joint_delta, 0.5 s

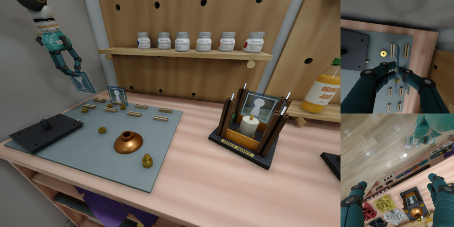R joints 112 108 -75 133 121 -97 -39, 269 -326 386, 0 0 -100, 0 100 0, 126, tips 0 -75 146, 12 74 147, -12 74 147. L joints 49 118 -83 83 -54 46 -2, 271 723 186, 18 10 -98, 85 49 20, 0, tips 0 8 145, 12 -8 147, -12 -8 146. Torso joints 481. Base. Head 45 32. Camera 171 63 317, 60 60 -53, 71 -71 0

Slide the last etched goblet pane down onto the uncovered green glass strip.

R501500501500501499500500 L503569635700373576830500t500485492i500512495m500511495 B500500500 E499500
